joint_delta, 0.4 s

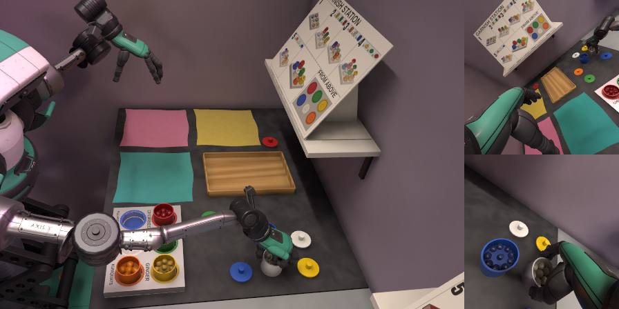R joints 93 16 -71 35 -126 58 -150, 790 -207 821, 0 0 -100, 99 -14 0, 53, tips 15 12 125, 24 79 126, 6 81 125, -10 40 62, -21 40 56. L joints 113 57 -46 121 87 -115 59, 417 202 1138, 0 1 -100, -100 -1 0, 96, tips 15 12 123, 21 -106 124, 4 -106 125, -13 -107 122, -28 -104 102. Torso joints 158. Base. Camera 522 -800 1694, 15 76 -64, 99 -12 10

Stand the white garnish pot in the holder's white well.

R507501501503502508499485t501515499i499493499m500492499r500501495l500501497 B500500500
